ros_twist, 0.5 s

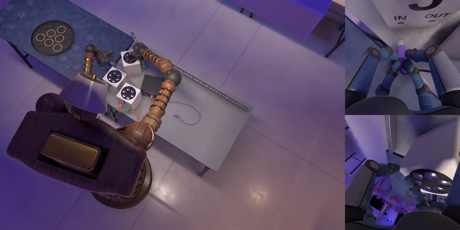R 892 104 978, 45 35 -82, -65 76 -4, 24, tips 0 -22 178, 146 0 158, 0 22 179, -146 0 158. L 782 302 834, 22 -40 -89, -33 -89 32, 13, tips 0 20 177, 19 -4 177, -2 -13 173, -12 1 173. Base. Camera -251 -462 2877, 35 7 -93, 31 -95 5

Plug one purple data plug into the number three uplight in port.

right_twist: {linear: {x: 0.000, y: 0.000, z: 0.000}, angular: {x: 0.00, y: 0.00, z: 0.00}}
right_gripper: {position: 0.024}
right_thumb: {thumb_x: 0.000, thumb_y: 0.000, thumb_z: 0.000}
right_index: {index_x: 0.000, index_y: 0.000, index_z: 0.000}
right_middle: {middle_x: 0.000, middle_y: 0.000, middle_z: 0.000}
right_ring: {ring_x: 0.000, ring_y: 0.000, ring_z: 0.000}
left_twist: {linear: {x: 0.022, y: -0.036, z: -0.014}, angular: {x: 0.02, y: 0.01, z: 0.01}}
left_gripper: {position: 0.001}
left_thumb: {thumb_x: 0.000, thumb_y: 0.000, thumb_z: 0.000}
left_index: {index_x: 0.000, index_y: 0.000, index_z: 0.000}
left_middle: {middle_x: 0.000, middle_y: 0.000, middle_z: 0.000}
left_ring: {ring_x: 0.000, ring_y: 0.000, ring_z: 0.000}
cmd_vel: {linear: {x: 0.000, y: 0.000}, angular: {z: 0.000}}
